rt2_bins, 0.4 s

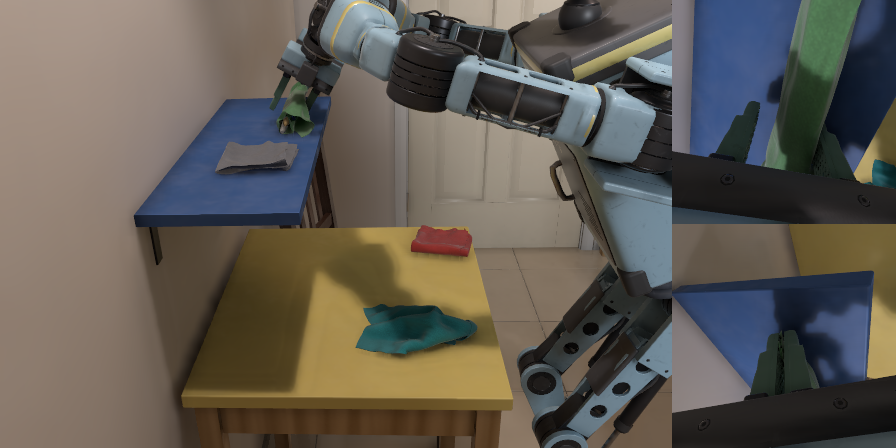R 621 -217 354, 51 25 -83, -86 7 -50, 4. L 628 -60 358, 51 -7 -86, -86 -2 -51, 46. Base. Camera 436 1187 715, 8 -90 -44, -100 -6 -5

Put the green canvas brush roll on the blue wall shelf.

0 128 128 127 128 128 128 246 118 129 144 128 128 128 141 128 128 128
